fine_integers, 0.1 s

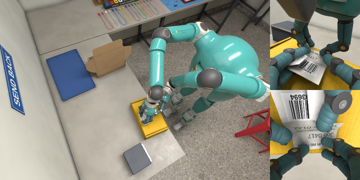R 598 32 92, 25 9 -96, 1 100 9, 19, tips 0 -18 145, 12 18 147, -12 18 147. L 542 17 106, 93 32 -20, 34 -93 11, 26, tips 0 22 146, 12 -21 146, -12 -21 147. Base. Camera 817 239 956, -27 -40 -88, -87 49 5
59793,3161,9225,297,28826,1315,1884,0,-1797,14479,1151,1773,14676,-1151,1819,14666,54151,1719,10591,-22802,-5104,-18904,2602,0,2199,14567,1151,-2109,14639,-1152,-2117,14674,0,0,0

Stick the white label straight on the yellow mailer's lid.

59759,3260,8473,296,28875,1358,2029,0,-1956,14591,1151,1760,14682,-1151,1844,14713,54225,1715,10599,-22810,-5084,-18873,2592,0,2223,14572,1152,-2105,14710,-1151,-2153,14675,4,14,2
